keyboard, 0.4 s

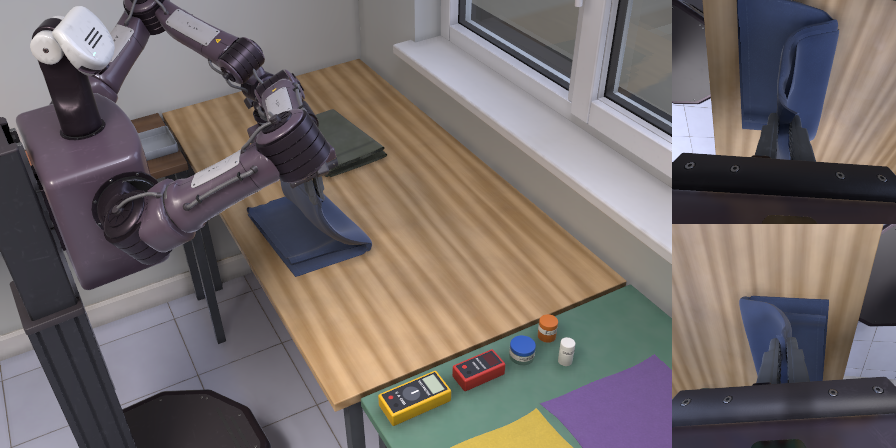R -114 937 1316, 8 99 14, -87 14 -48, 7. L -185 938 1444, 15 99 0, 87 -13 48, 12. Base. Camera 1136, -5 61 79, 100 8 0

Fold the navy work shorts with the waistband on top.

R> a8 f7 s5 i2 l2 x1 L> a9 f7 s4 i1 l2 x5
